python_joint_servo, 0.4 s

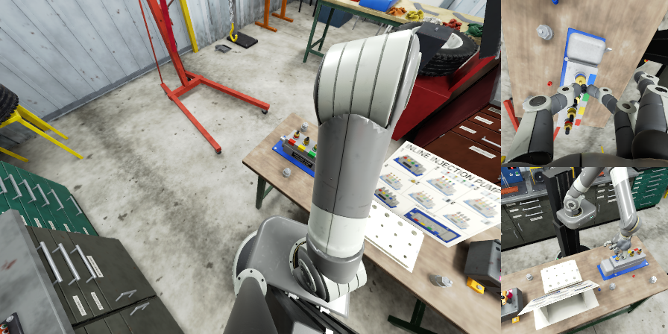R joints -41 30 -54 108 8 70 144, 547 -21 216, -5 0 -100, -99 16 5, 8, tips 0 -18 175, 30 95 176, 0 13 177, -30 102 174. Torso joints 818. Base. Camera 2 180 819, 46 17 -87, 35 -94 0
arm.servo_j([-0.713, 0.520, -0.948, 1.889, 0.141, 1.227, 2.513])
arm.gripper.move(0.008)
arm.move_thumb(0.000, -0.018, 0.175)
arm.move_index(0.030, 0.095, 0.176)
arm.move_middle(0.000, 0.013, 0.177)
arm.move_ring(-0.030, 0.102, 0.174)
torso.move(0.818)
base.move(0.000, 0.000, 0.000)

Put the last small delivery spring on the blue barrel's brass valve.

arm.servo_j([-0.704, 0.549, -0.925, 1.888, 0.184, 1.196, 2.513])
arm.gripper.move(0.000)
arm.move_thumb(0.000, -0.010, 0.172)
arm.move_middle(0.000, 0.002, 0.172)
arm.move_ring(-0.030, 0.108, 0.170)
